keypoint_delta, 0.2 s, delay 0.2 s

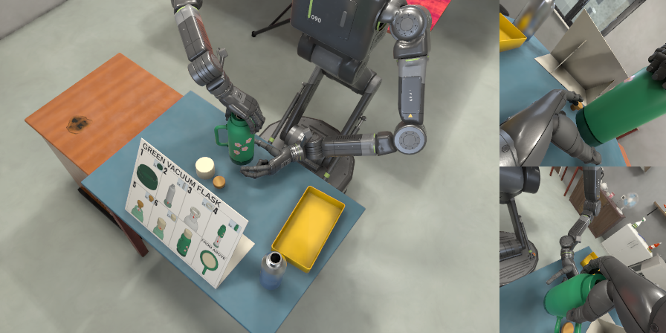R 0 951 730, -2 100 -4, 97 1 -24, 72, tips 16 0 125, 21 85 126, 4 89 126, -12 87 122, -27 84 109. L 22 1110 708, -95 4 32, 32 -5 95, 96, tips 15 12 123, 24 -105 124, 7 -106 126, -10 -40 65, -21 -39 59. Base. Camera 1926, 2 86 51, 100 -2 0

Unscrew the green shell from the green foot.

R510497489543500549452500467t500543495i499476497m501486498r500493500 L505500521474501469509499460t500499500i500500500m500500500r500500501l500500500
